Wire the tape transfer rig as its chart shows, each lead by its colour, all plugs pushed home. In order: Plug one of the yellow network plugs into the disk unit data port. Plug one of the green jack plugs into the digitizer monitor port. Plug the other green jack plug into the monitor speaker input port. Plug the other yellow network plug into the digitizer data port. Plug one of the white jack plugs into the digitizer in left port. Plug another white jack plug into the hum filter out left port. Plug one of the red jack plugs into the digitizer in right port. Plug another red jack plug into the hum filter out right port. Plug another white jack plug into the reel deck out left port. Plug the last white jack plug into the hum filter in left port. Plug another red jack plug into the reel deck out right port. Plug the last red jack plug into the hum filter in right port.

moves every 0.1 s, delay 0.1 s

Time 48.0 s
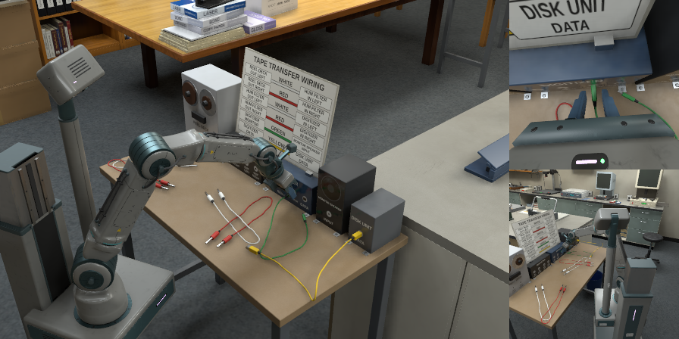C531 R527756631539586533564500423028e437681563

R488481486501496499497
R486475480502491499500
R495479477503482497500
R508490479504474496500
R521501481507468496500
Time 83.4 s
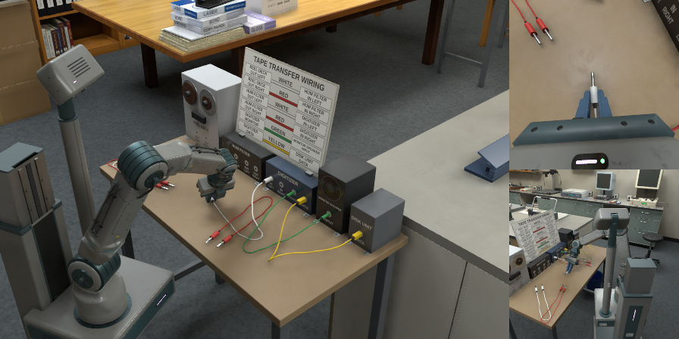C531 R463768641478587545590500545012e433679548

R500481500
R500471500499501499500
R501467503497505499500
R503470508496512499500
R506480514495521499500
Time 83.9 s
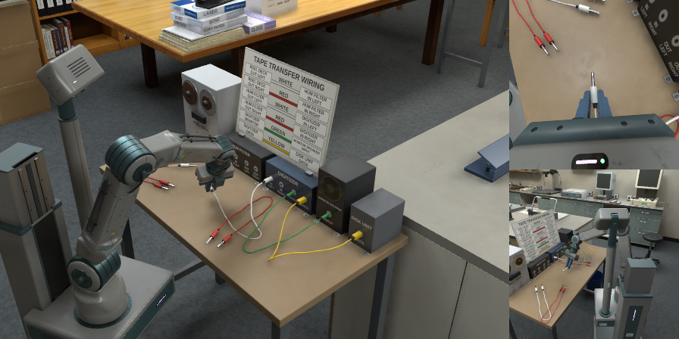C531 R464756642481588543592500540012e426675549

R508490518495528499500
R509497521496532499500
R509499521497533499500
R508499521499532500500
R509499520500532500500
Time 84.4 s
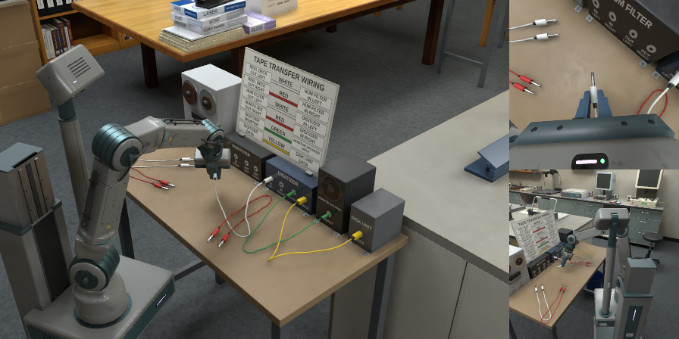C531 R468752651504591541599500489012e416672559

R509500520501531499500
R509502521502530499500
R511505521503529498500
R513508521504528498500
R514511520504523497500
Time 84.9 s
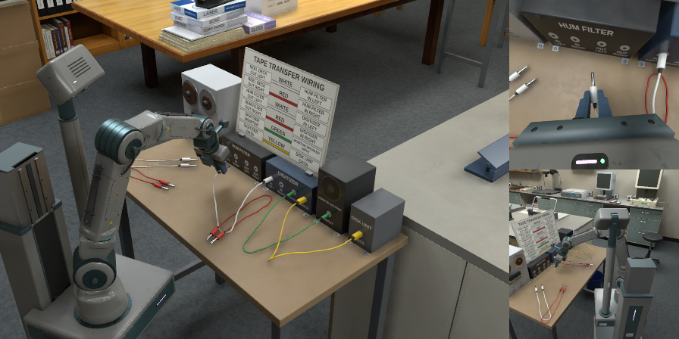C531 R473753662527590535580500440012e416672568

R514512518503518497500
R512510514502511497500
R508507509502505498500
R507503505501502499500
R506501503
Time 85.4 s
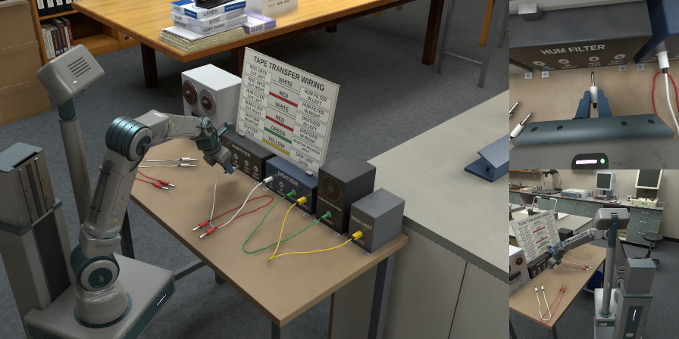C531 R479758670538587532565500424012e420676577

R503500503
R501500501
hold
hold
R500499500
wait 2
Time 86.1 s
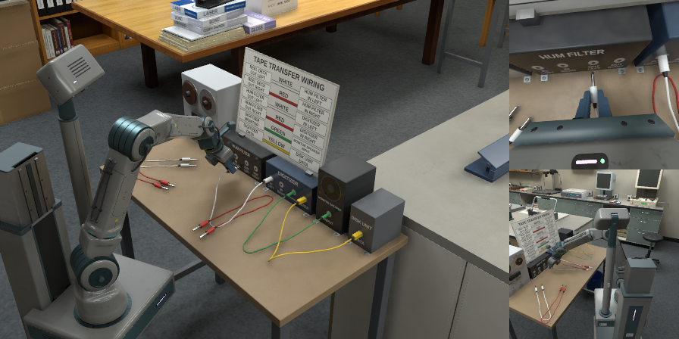C531 R480758671538587532564500423012e421676578

R500500500
R501499500
R503498501501500499500
R505497501502500499500
R505497501502500499500
R505498502501500499500
R505499503501500499500
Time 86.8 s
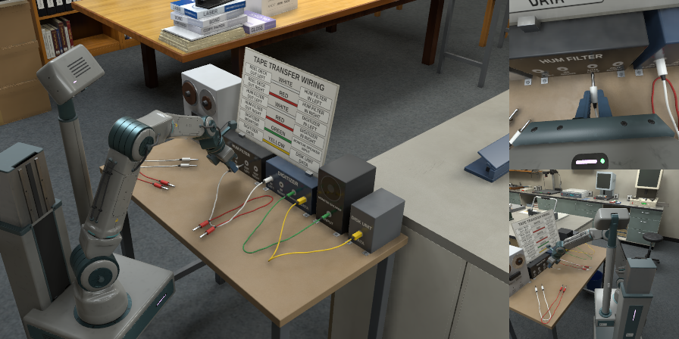C531 R482757671539586534564501423012e422676578

R505499503
R505499503
R504500503
R504500504
R504500504
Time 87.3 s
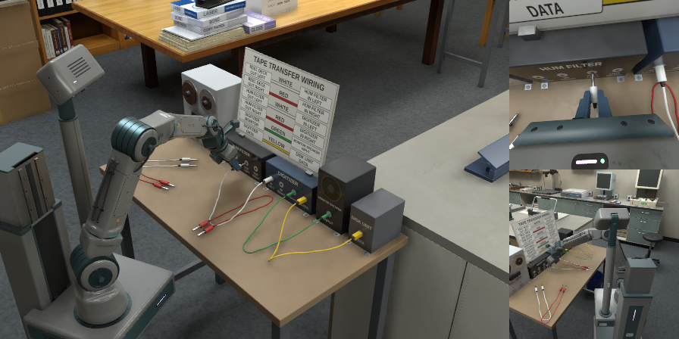C531 R484757673540585534564501423012e423677579

R505500504500500499500
R505500503
R504500503501500499500
R505500504
R506500505501500499500
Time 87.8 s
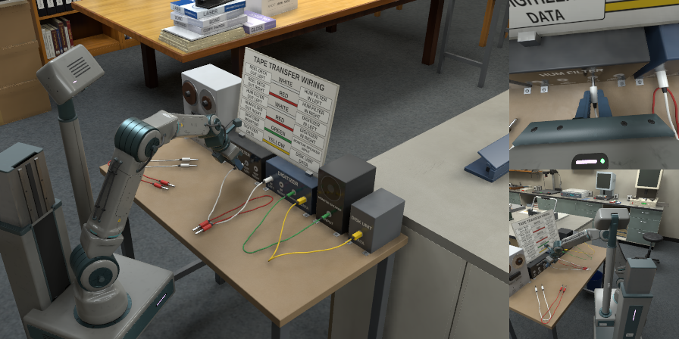C531 R486757674540585534564500423012e425678580

R507500505
R506499504
R508500506
R508500506
R509500507
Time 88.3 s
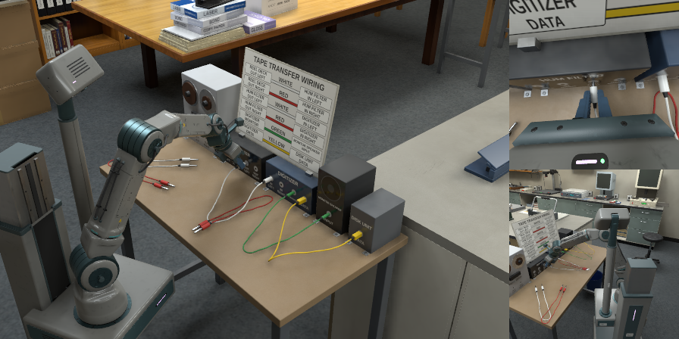C531 R488757676540585534564500423012e427680582

R508500506
R508500506
R508500506
hold
hold
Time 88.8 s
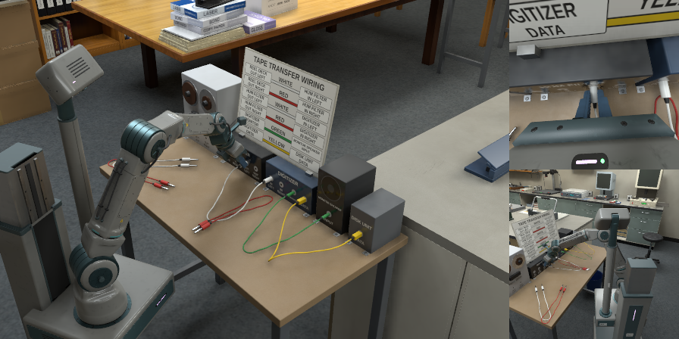C531 R490756677540585534564500423012e429681583

R506500504
R505500503
R504500502
hold
hold
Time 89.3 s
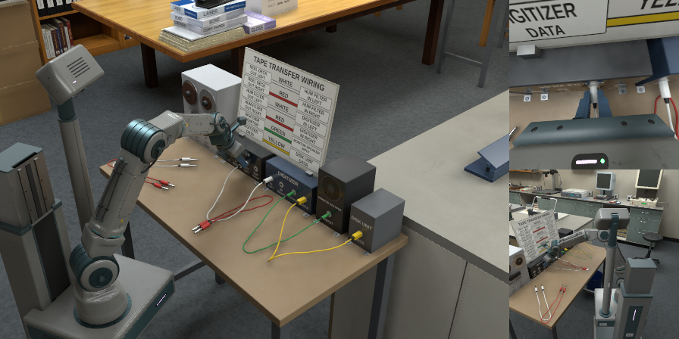C531 R490756677540585534564500423012e428681583

R500500500500500500500
hold
hold
hold
R501501500500500500516
hold
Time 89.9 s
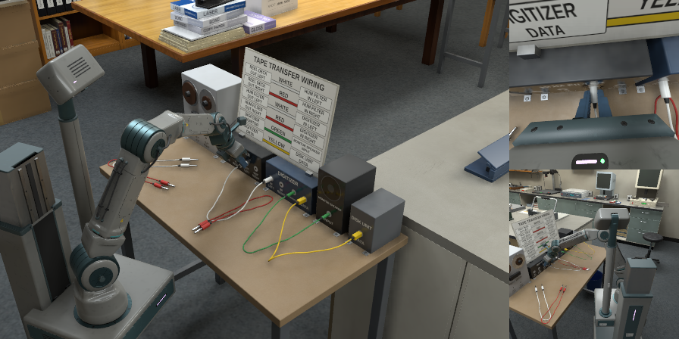C531 R490756677540585534564500423012e428681583

hold
hold
R499498500
R498495498501500499500
R495491495
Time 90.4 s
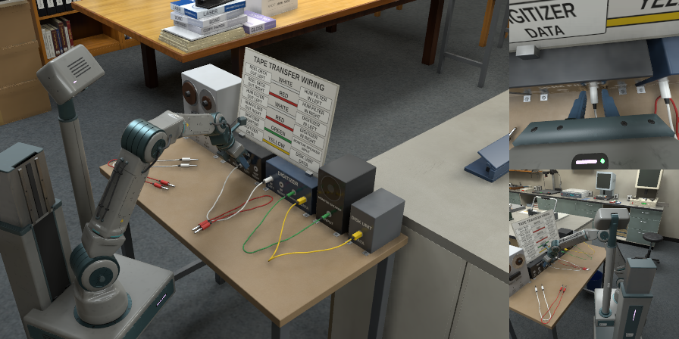C531 R490756678540585534564500423028e428681583

R487482486501503499500
R479474478500507500500
R476475470500517500500
R479483467500526501500
R485494468500533501500
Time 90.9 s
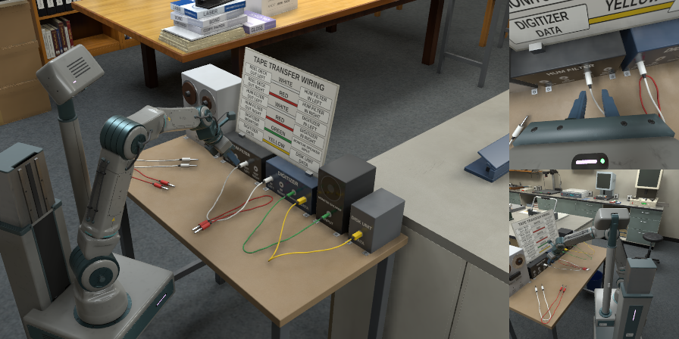C531 R482747667546584528551501414028e417674576

R490499469499537501500
R493503470499539501500
R493503471500539501500
R492504470500539501500
R492504470500539501500
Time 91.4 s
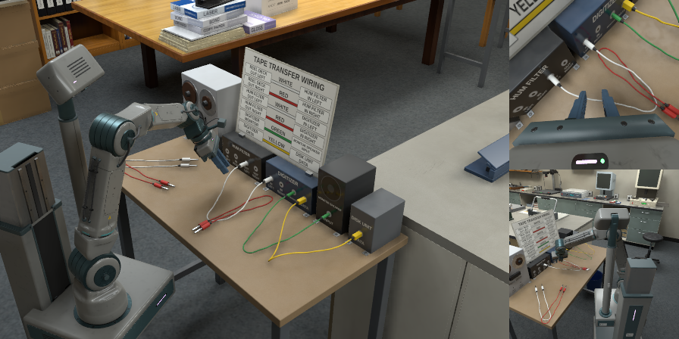C531 R476746651552585495488502401028e410673577

R492504470499539501500
R492503471500539501500
R492503471500538501500
R492503471500538501500
R491503471500538501500
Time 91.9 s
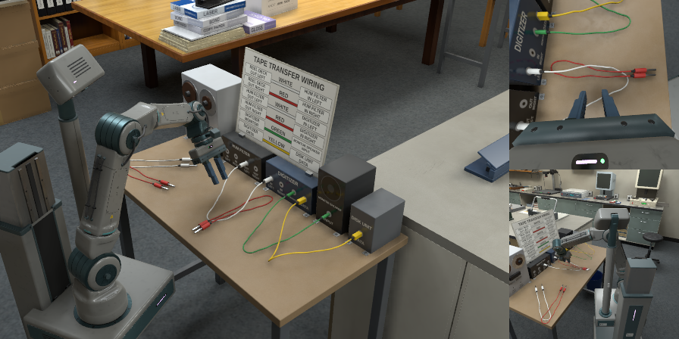C531 R472748636536586464427502432028e412675582

R492503471500539501500
R492503471500539500500
R491503472500538500500
R491503471501538501500
R491502471501538501500
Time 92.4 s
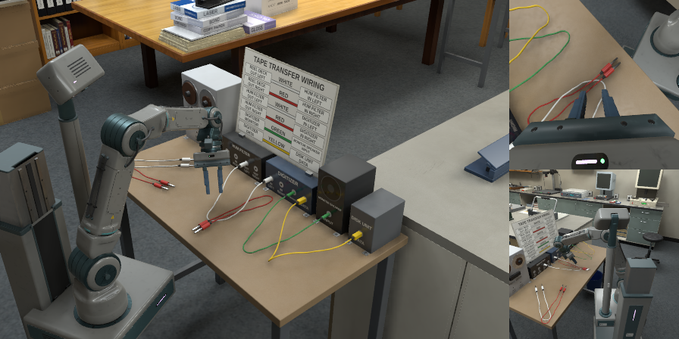C531 R468750621505587450400502494028e416676582

R492503472501538501500
R491505473500538500500
R493511474500535500500
R493518478500531501500
R496523485501521500500
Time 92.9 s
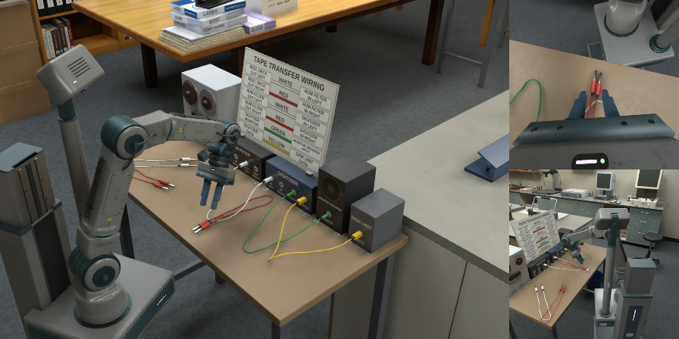C531 R464753607473587459417501556028e417675577

R498524492501511500500
R499518497500504500500
R500511499
R500505500
hold
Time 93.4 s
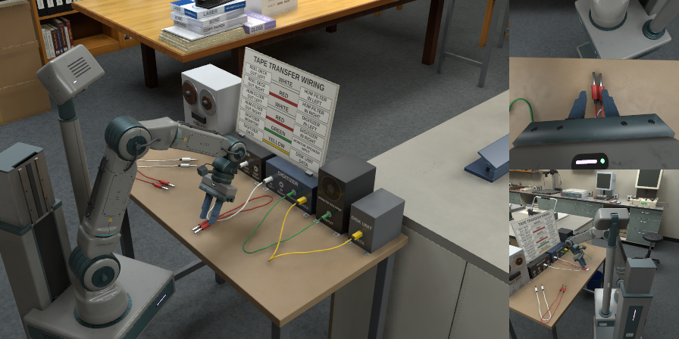C531 R463763604466587464427500569028e419675577

hold
hold
R496500495500500500493
R491500490
R485499481501501500500
R481500475
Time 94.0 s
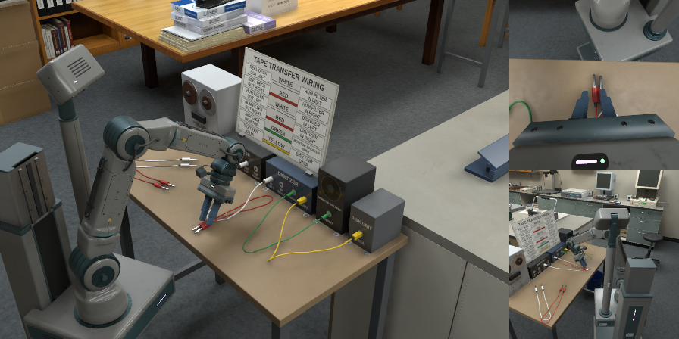C531 R462763602467587464427500569021e418675576

R484502479
R491505489
R497509496
R499511498
R500508500
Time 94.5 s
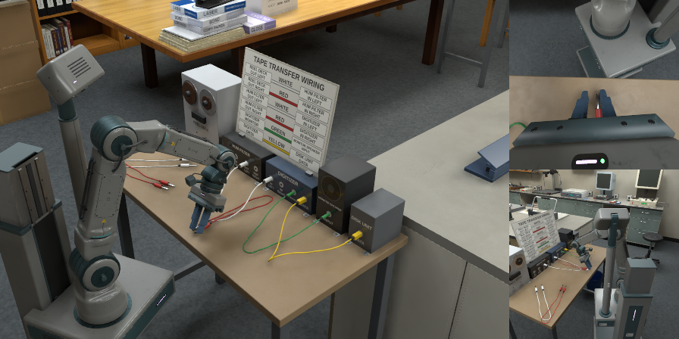C531 R455765594466588465428500569021e412672570

R500505501
R498505503
R496505505500501499500
R495505506
R495505505
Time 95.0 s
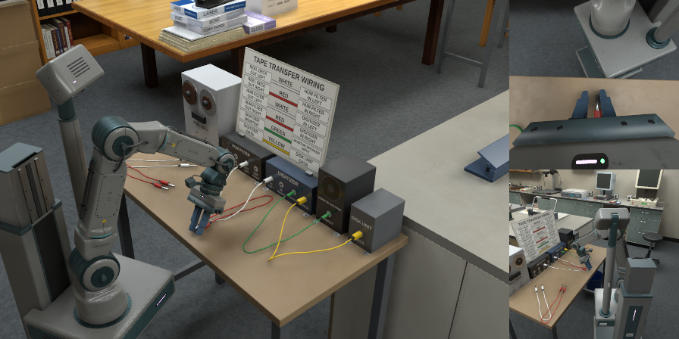C531 R455766595466587465428499569021e413672571

R498505503
R501505501
R505505500
R509505502500500499500
R514506508
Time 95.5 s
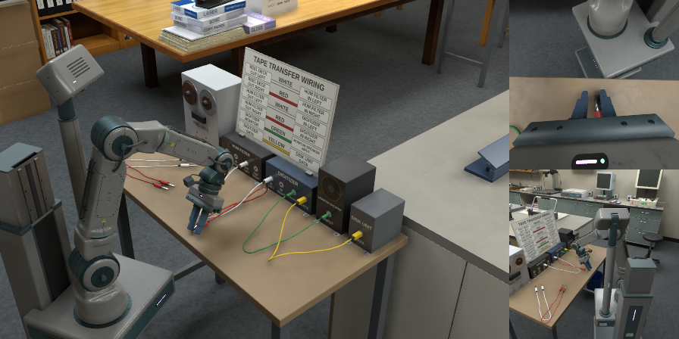C531 R454766596466587465428499569021e413672571

R518506515
R519507519
R519508520
R514507515
R509508509
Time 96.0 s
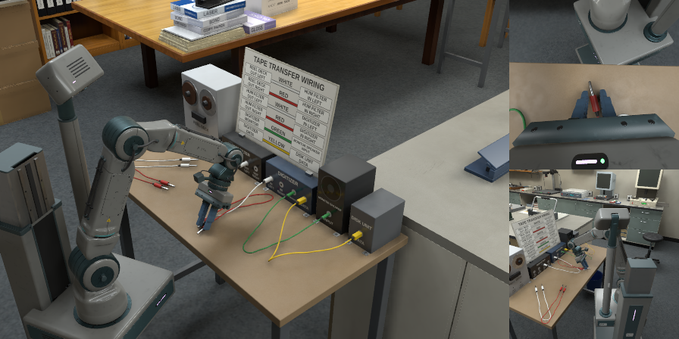C531 R461766602465587465428499569021e419675576

hold
R504508505501501497479
hold
hold
R504508503500500498500
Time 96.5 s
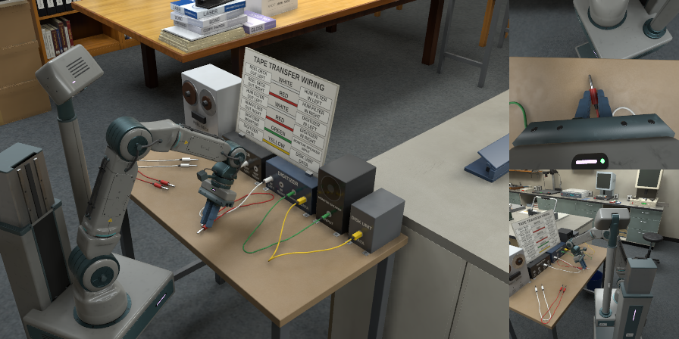C531 R462766603465587465428499569013e421676577

hold
hold
hold
R503505502
R503501502
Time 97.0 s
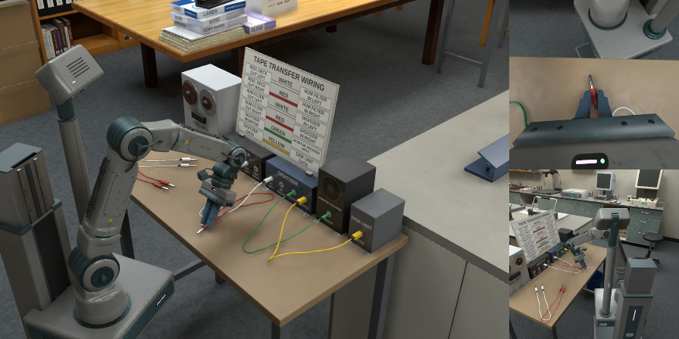C531 R462766603465587464428499569012e421676577

R502490502
R501479501501499498500
R503472499500494499500
R508474498499487500500
R515483497499478500500
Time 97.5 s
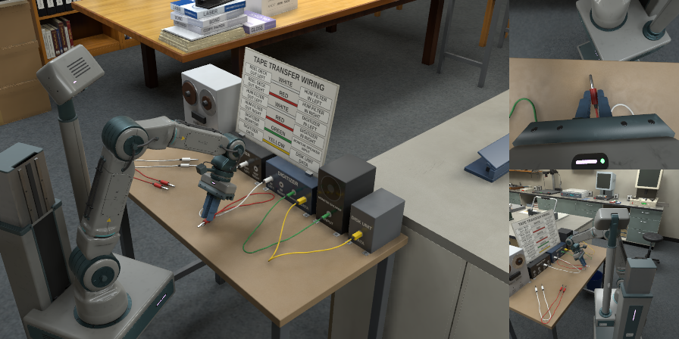C531 R463759604468588464426500567012e418674575

R521491495499471500500
R524496494499467500500
R525497494499464500500
R525497493500463499500
R526498494500463499500
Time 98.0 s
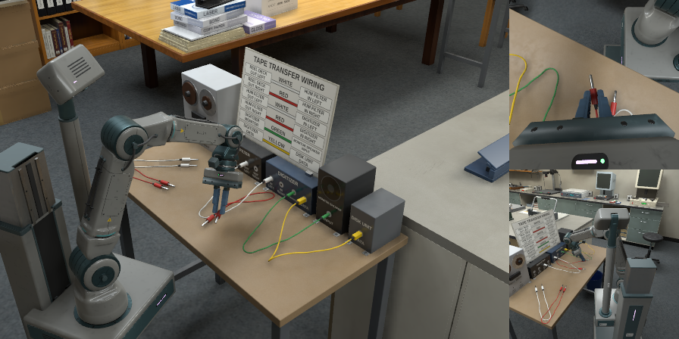C531 R474753602490587452402501522012e417674575

R526498494500464499500
R526498495499464499500
R524498498499464499500
R522498502500464500500
R518498508500463500500
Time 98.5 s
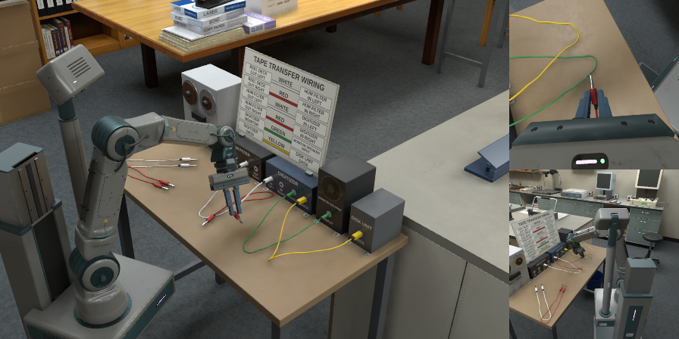C531 R487752599522587455409502458012e412672571

R515499514500463500500
R511500520500464499500
R510500523500464499500
R509500525500463500500
R509500524499464500500
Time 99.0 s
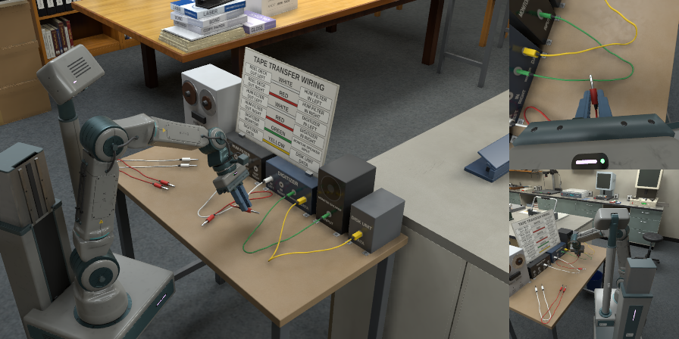C531 R495752607546586478454501411012e406670566

R508500524499465500500
R508501524500465500500
R509501523500466500500
R509502523500467500500
R510505525500468500500
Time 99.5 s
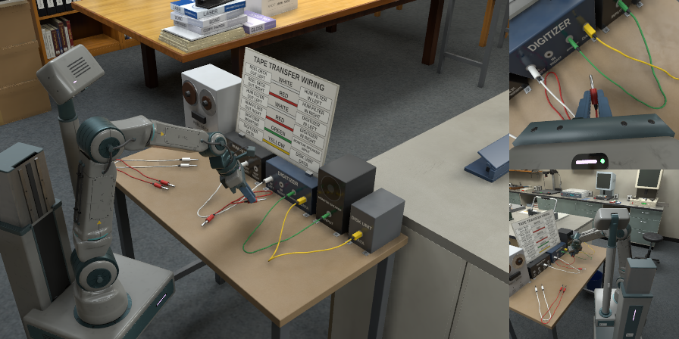C531 R499752620550586508515500401012e406670564

R513509525500470500500
R514511523500474500500
R514513521500479500500
R512510515500487499500
R509507510
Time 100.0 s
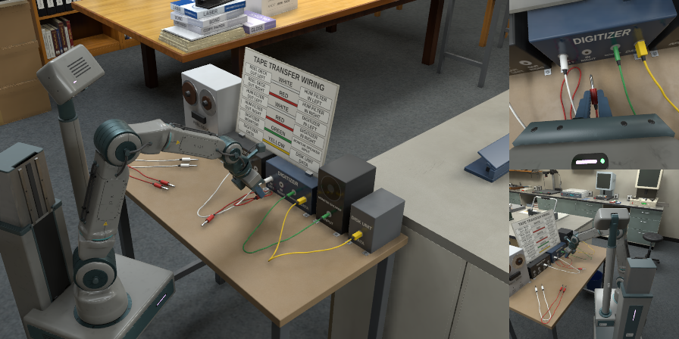C531 R505757632541586530560500420012e417672565

R506503506500499500500
R505501505
R504500503
hold
hold
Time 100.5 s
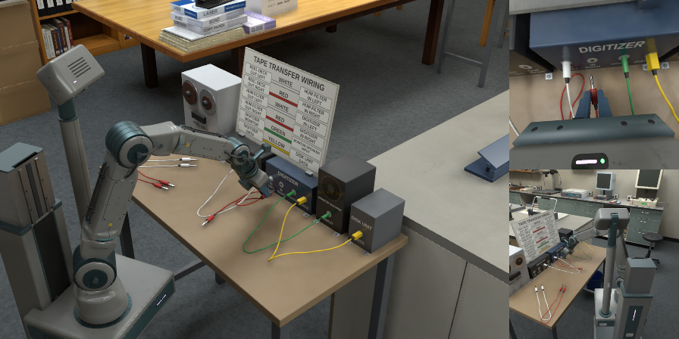C531 R509759636539586532563499423012e422674567

R500500500
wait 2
R502498501
R504496502500502500500
R505495502499504501500
R505494503499504501500
R506494503500504501500
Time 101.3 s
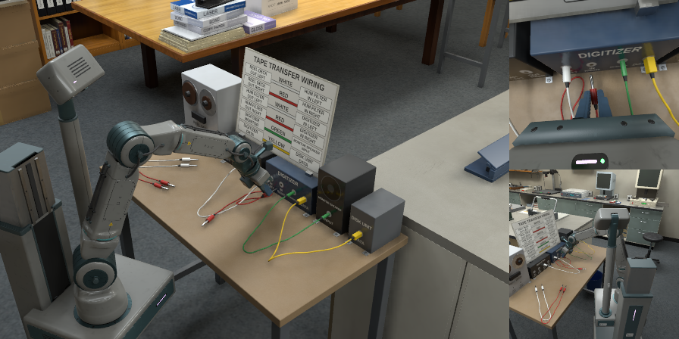C531 R510757636540587530561499421012e423675568

R505496502500503501500
R504497501500502501500
R502498501
hold
hold
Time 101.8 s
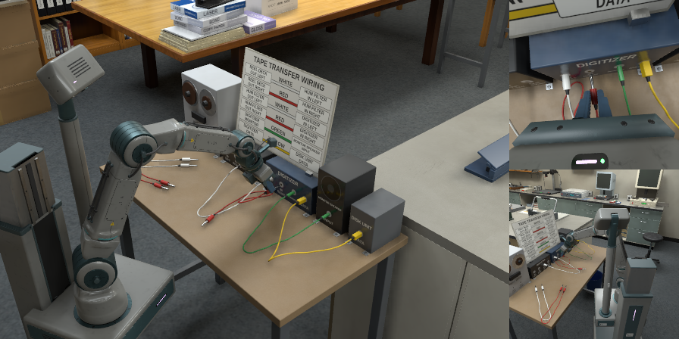C531 R513755637540587528558500418012e424676569

hold
R501499501501500499500
R502498502503500497500
R504498503503500497500
R504499503
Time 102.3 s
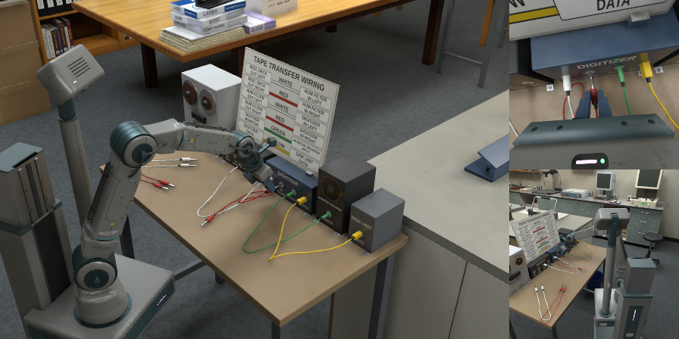C531 R513755638541586530558500418012e424675569

R505501504
R504500504
R505499503
R504500503
R504501503501500499500
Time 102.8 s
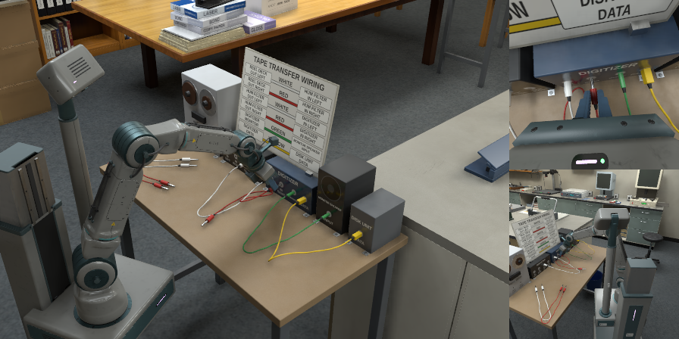C531 R515755640542585531558501418012e426676570

R505500504
R506500504
R507500505501500499500
R506500504
R507500505
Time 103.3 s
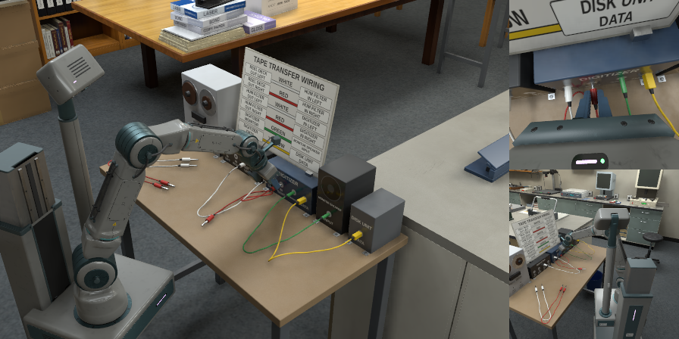C531 R517755641543585532558501419012e428677571

R508500506
R509500506
R508501506
R507500505
R508500505
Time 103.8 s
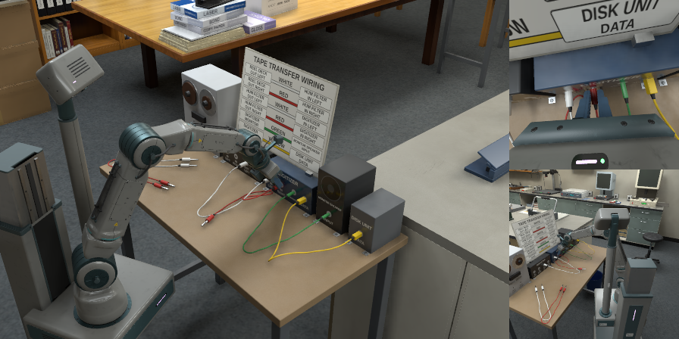C531 R519755643542585532558501419012e430678572

R508500506
R509500506
hold
R507501504
R505501503
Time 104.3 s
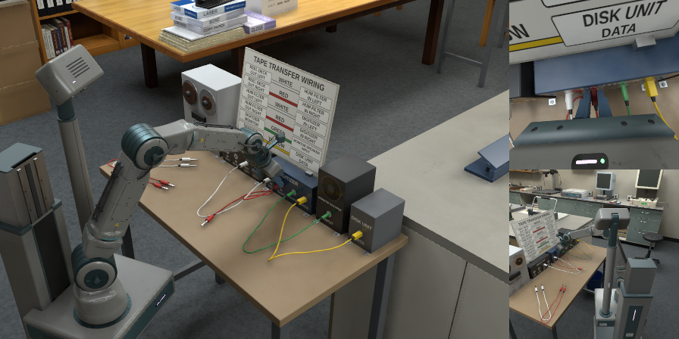C531 R520755644541586531558501419012e431679573

R504501502
hold
hold
R501501500500500500500
hold
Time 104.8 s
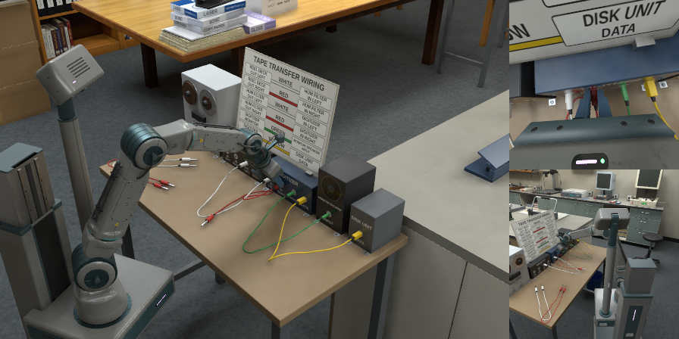C531 R520754644542585531558501419012e430679572

hold
hold
R500500500
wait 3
R500500500500500500516
hold
hold
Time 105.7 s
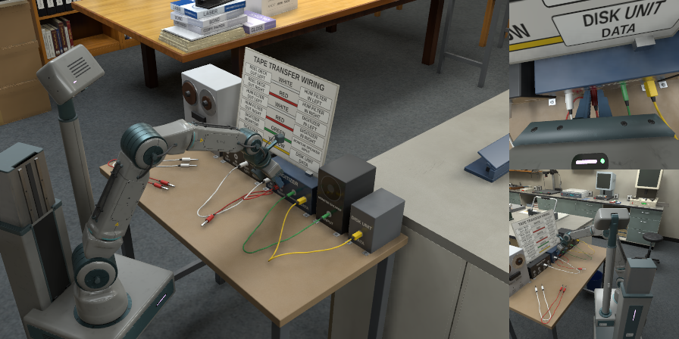C531 R520754644542585531558501419014e430679572

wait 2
R500499500
R499496498501500499500
R492488492501502498500
R481478484501504499500
R473474481500510500500
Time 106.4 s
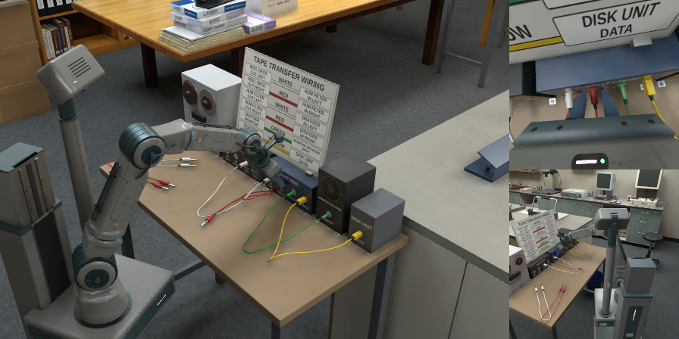C531 R519753642543584532557501418028e428677571

R472479480500518500503
R474489484500524501500
R477496486500529501500
R480501489499532501500
R481503491499533501500
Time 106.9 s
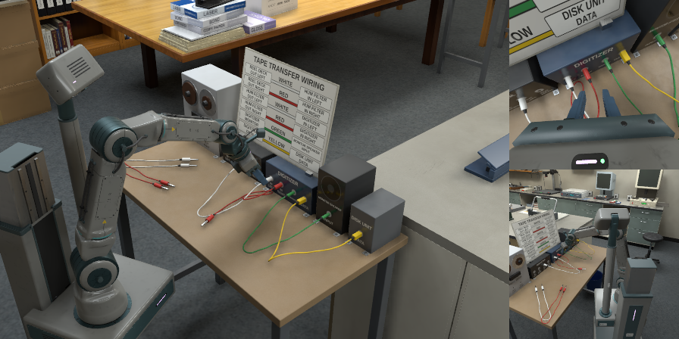C531 R506744633551584516527502404031e412671569

R482504491500534501500
R481504490500535501500
R479504490500535500500
R479504490500536500500
R479504490500536501500
